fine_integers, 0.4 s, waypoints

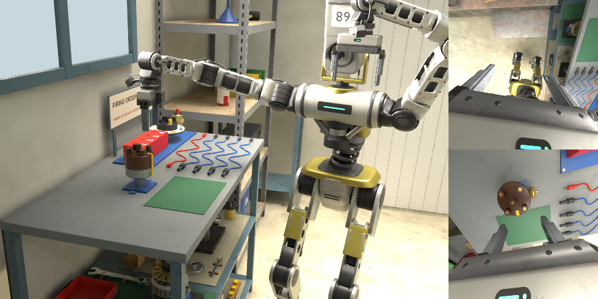R 472 -505 1074, 1 -1 -100, -96 -27 0, 70. L 323 110 1273, 0 0 -100, 0 -100 0, 110. Base. Camera 1586 424 1455, -82 -48 -31, -51 86 3
47169,-50516,107395,24945,-18997,181,7028,32333,11039,127255,31405,-12,5,11000,0,0,0

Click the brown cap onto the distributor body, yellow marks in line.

46844,-50142,107595,24950,-18993,119,7028,32337,11023,127263,31405,-13,11,11000,-7,8,0
